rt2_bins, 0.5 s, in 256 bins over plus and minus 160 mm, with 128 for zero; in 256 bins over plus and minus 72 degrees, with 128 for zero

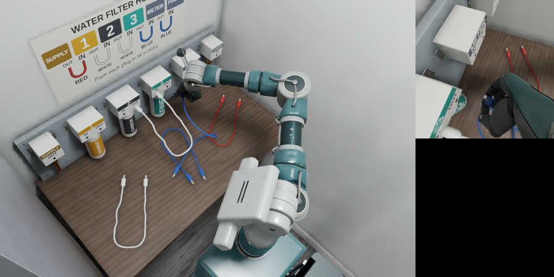R 638 -315 954, 42 44 -79, -3 -87 -49, 0, tips 17 40 106, 20 49 107, 6 46 62, -10 43 55, -22 42 50. Base. Camera 29 258 1916, 34 -45 -83, -71 -70 9

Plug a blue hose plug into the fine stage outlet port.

0 75 71 121 119 131 99 255 129 132 124 129 123 124 128 128 128 128 128 128 128 128 128 128 128 128
